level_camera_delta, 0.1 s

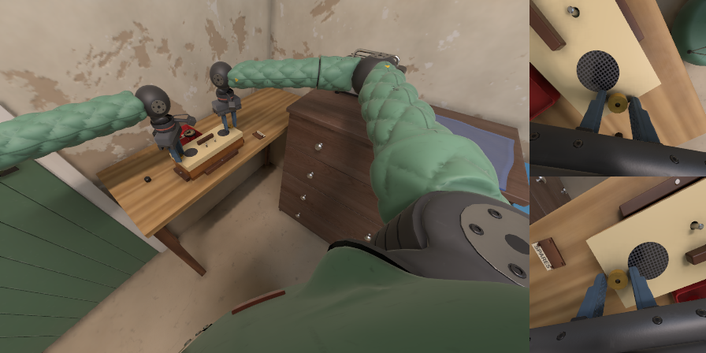R -155 456 699, 0 100 0, -79 0 -61, 33. L -321 455 497, 1 100 -1, 6 -1 -100, 33. Base. Head -28 49. Camera 549, 0 76 65, 100 0 0

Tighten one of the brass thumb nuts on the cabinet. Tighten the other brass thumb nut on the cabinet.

R500499500500475500467 L500499499501474500467 B500500500
